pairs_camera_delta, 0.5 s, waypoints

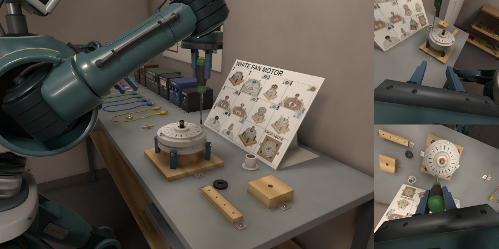R 42 -149 834, 1 93 36, -86 -18 48, 29. L -207 -128 999, 65 70 -29, -62 28 -73, 48. Base. Camera 436, 0 -93 -36

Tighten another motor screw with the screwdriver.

R: position x=+4 y=+1 z=+3 rotation rx=-0.1 ry=-63.1 rz=-24.5 grip=-27 | L: position x=+0 y=+0 z=+0 rotation rx=+0.1 ry=+0.6 rz=+0.4 | base forward=+0 left=+0 turn_left=+0.0
